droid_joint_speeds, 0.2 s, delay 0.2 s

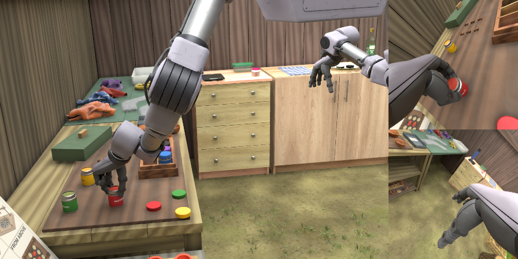R joints -9 16 120 12 -74 9, 430 -330 245, 0 0 -100, 100 0 0, 96, tips 15 -12 123, 26 105 124, 5 106 125, -16 106 122, -40 102 103. L joints -36 33 88 -10 -25 65, 245 520 60, 0 0 -100, -85 -52 0, 35, tips 14 -23 124, 23 -73 125, 5 -73 125, -11 -40 62, -27 -37 56. Torso joints 661. Base. Camera -873 622 600, 90 -29 -31, -32 -95 -5

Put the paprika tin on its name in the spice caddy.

[0.00, 0.00, 0.00, 0.00, 0.00, 0.00, 0.00, 0.000, 0.000, 0.000, 0.000, 0.000, 0.000, 0.000, 0.000, 0.000, 0.000, 0.000, 0.000, 0.000, 0.000, 0.000, -0.47, 0.55, 0.70, 0.02, -0.38, 0.58, 0.79, -0.007, 0.045, 0.036, 0.005, -0.027, 0.014, 0.000, -0.023, 0.015, 0.000, -0.006, -0.014, 0.000, -0.001, -0.006, 0.000, 0.000, 0.000, 0.00]
